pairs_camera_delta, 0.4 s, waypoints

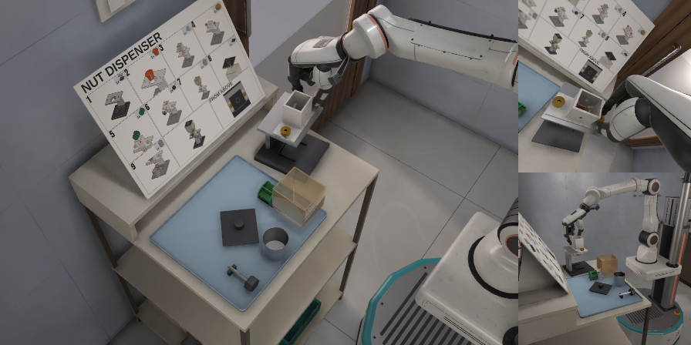R 119 -183 1345, 1 59 81, -76 -52 38, 6, tips 19 47 176, 23 86 178, 9 63 99, -14 59 88, -31 58 79. Camera 1138, 0 -59 -81

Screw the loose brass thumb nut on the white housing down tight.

position x=-1 y=+1 z=-1 rotation rx=-0.1 ry=+0.0 rz=+0.0 grip=+7 thumb thumb_x=-2 thumb_y=-5 thumb_z=+0 index index_x=+4 index_y=+5 index_z=+0 middle middle_x=+0 middle_y=+0 middle_z=+0 ring ring_x=+0 ring_y=+0 ring_z=-1 little little_x=+0 little_y=+0 little_z=+0
